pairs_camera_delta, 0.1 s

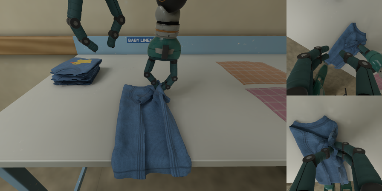R 51 -32 419, -5 83 56, 99 9 -4, 0, tips 0 -7 143, 12 8 145, -12 8 145. L -94 -121 292, 0 83 56, 82 -32 47, 26, tips 0 22 146, 12 -21 147, -12 -21 146. Base. Head 0 34. Camera 1057, 0 -83 -56

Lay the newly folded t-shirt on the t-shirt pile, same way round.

R: position x=-1 y=+1 z=+1 thumb thumb_x=+0 thumb_y=+6 thumb_z=-3 index index_x=+0 index_y=-6 index_z=-2 middle middle_x=+0 middle_y=-6 middle_z=-2 | L: position x=+0 y=+0 z=+0 grip=-1 thumb thumb_x=+0 thumb_y=+0 thumb_z=+0 index index_x=+0 index_y=+0 index_z=+0 middle middle_x=+0 middle_y=+0 middle_z=+0 | base forward=+0 left=+0 turn_left=+0.0 | head pan=+0.0 tilt=-0.1
